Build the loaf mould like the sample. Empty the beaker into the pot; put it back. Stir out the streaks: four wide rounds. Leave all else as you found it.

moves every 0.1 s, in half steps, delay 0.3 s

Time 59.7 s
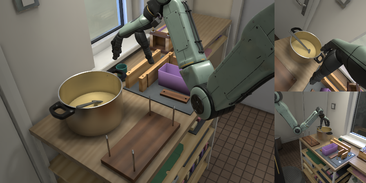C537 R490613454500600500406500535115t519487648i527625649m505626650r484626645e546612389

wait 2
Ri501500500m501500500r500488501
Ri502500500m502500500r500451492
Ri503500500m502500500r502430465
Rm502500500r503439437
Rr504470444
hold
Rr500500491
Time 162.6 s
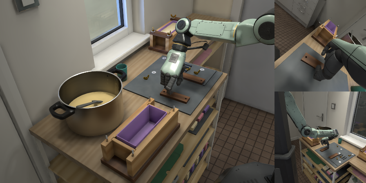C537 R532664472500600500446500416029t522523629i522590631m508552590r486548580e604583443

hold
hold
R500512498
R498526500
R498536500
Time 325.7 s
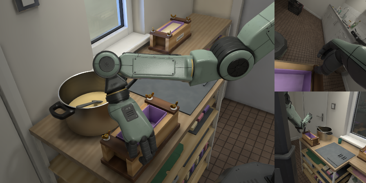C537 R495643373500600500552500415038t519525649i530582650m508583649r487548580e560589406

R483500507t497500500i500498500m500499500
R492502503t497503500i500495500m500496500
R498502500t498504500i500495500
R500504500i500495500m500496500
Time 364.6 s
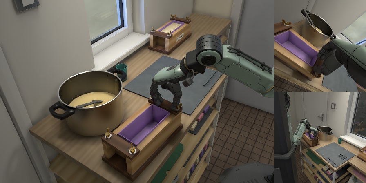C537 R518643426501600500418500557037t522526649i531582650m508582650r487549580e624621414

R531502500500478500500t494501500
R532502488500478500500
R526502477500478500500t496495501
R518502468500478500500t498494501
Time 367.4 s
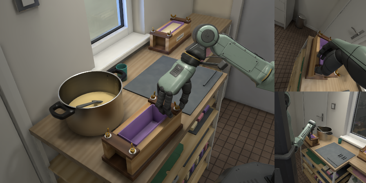C537 R524643416501600500416501446039t518524649i531582650m508582650r487549580e623621417

R486500525500478502500t496507499
R497500529500478500500t495505499
R512500530500478500500t494502500
R521500525500480500500t494498500
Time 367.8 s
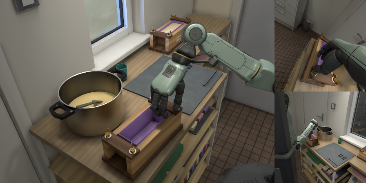C537 R519643416500600500426500433035t525528649i531582650m508582650r487549580e614620419

R530502517500488500500t495495501
R534502508t497492501
R534502496t499491502
R527502483t502491502
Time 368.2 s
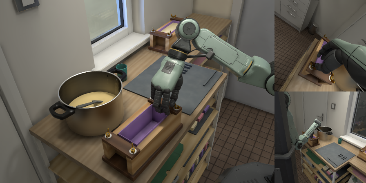C537 R521643421500600500438500421025t520538647i531582650m508582650r487549580e611619422

R518502474t504493501
R507500472t506497501
R502500479t506500500
R501500492t506504500
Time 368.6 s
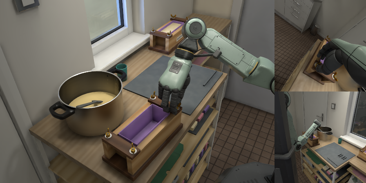C537 R527643421500600500440500420034t514529649i531582650m508582650r487549580e616620421

R499500504t505506499
R500502512t505507499
R500502520t503507499
R500502524t502506499
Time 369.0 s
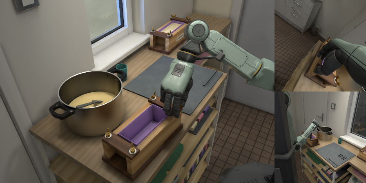C537 R528643417500600500440500420040t518523649i531582650m508582650r487549580e617620419

R500502522t499502500
R499502516t497500500i500498500m500498500
R500502510t497502500i500495500m500495500
R501502504t498504500m500495500
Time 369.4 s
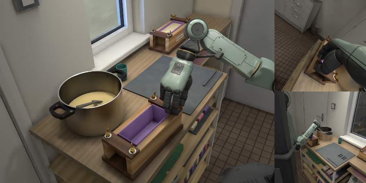C537 R528644421500600500439500420032t522531648i531582650m508582650r487549580e616620420

R500504500i500495500m500495500
Rt500503500i500495500m500495500
Rt500503500i500495500m500495500
Rt500503500i500495500m500495500
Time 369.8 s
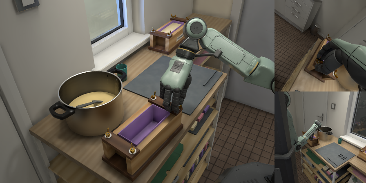C537 R528644423500600500439500420026t520533648i531578650m508578650r487549580e616620421

Rt500504500i500495500m500495500
Rt500504500i500495500m500495500
Rt500504500i500494500m500494500
Rt500504500i500494500m500497500
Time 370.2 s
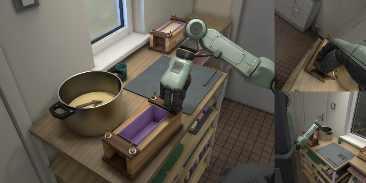C537 R528644423500600500439500420016t520537648i531572650m508573650r487549580e616620421

Rt500501500i500494500m500499499
Rt501509497i499496498m499494497r500500499
Rt502519493i498492495m499489494r500500496
Rt503527490i497488494m499485493
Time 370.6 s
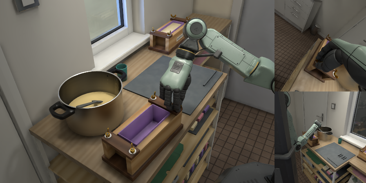C537 R528644423500600500439500420008t520540649i531566651m509569651r487549580e616620421

Rt502524491i497489495r500500496
Rt501517494i498493497m499488494r500500497
R500502500500504498500t501519493i497492497m498486493r500500497
R500502500500530498500t502522491i497490496m498484492r500500497
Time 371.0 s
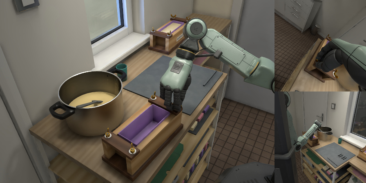C537 R528644423500600500439500420005t520543648i531564649m508569650r487549577e616620421

R500502500500558500500t502525490i497488495m498483491r500501497
R498502500502570500500i498489495r500501497
R498502502502572500500t505525490m498482491r500501497
R498502502500572502500i498492497r500501497
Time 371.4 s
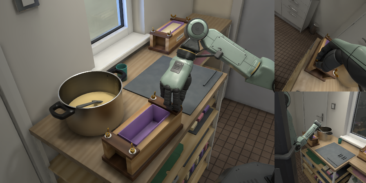C537 R528644423500600500432500427004t519543648i530564649m509569651r487549573e618620420

R498502502500570502500
R498502502500568500500
R499502504502566500500m498481490r500501499
R499504504502566500500
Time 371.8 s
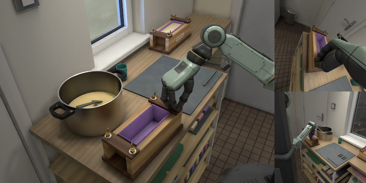C537 R528644423500600500404500471002t518544647i530561648m508570651r487550569e631622415

R498506502502566502500t504517493i498491496m499482491
R500506502502566502500
R500506502500568500500
R502506502500570500500
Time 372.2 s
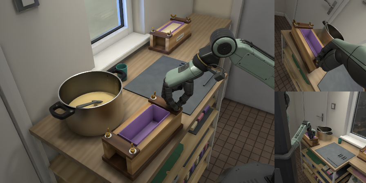C537 R528644423501600499402501520000t518551645i529560648m507570651r487551568e636622414

R502508500502572500500t506519492m497480490
R502506500502560500500
R502506500502532498500i500496499
Rt505511497i500498500m498488495
